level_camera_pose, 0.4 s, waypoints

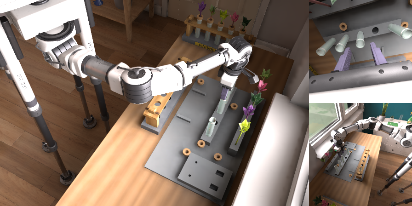R 288 931 757, 1 100 0, -47 0 -88, 48. Base. Camera 1880, 1 80 60, 100 -1 0
R572733439501600500453500412048 B500500500

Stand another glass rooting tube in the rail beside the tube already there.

R572742439501600500453500412044
